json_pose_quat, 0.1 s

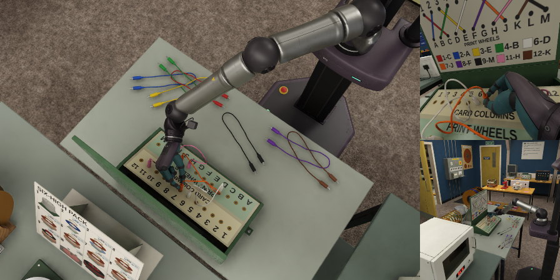R 754 -177 939, 35 75 -56, 92 -18 34, 0, tips 16 37 124, 16 58 126, 6 45 63, -10 43 56, -22 42 51. Base. Camera 910 75 2192, -25 -20 -95, -61 80 -1
{"arm": {"position": [0.754, -0.177, 0.939], "rotation": [0.163, -0.628, -0.621, -0.440], "gripper": 0.000, "thumb": [0.016, 0.037, 0.124], "index": [0.016, 0.058, 0.126], "middle": [0.006, 0.045, 0.063], "ring": [-0.010, 0.043, 0.056], "little": [-0.022, 0.042, 0.051]}, "base": [0.000, 0.000, 0.000]}

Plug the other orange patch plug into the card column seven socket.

{"arm": {"position": [0.752, -0.177, 0.944], "rotation": [0.164, -0.628, -0.621, -0.440], "thumb": [0.018, 0.055, 0.117], "index": [0.019, 0.041, 0.119], "middle": [0.006, 0.045, 0.062], "little": [-0.021, 0.041, 0.051]}}
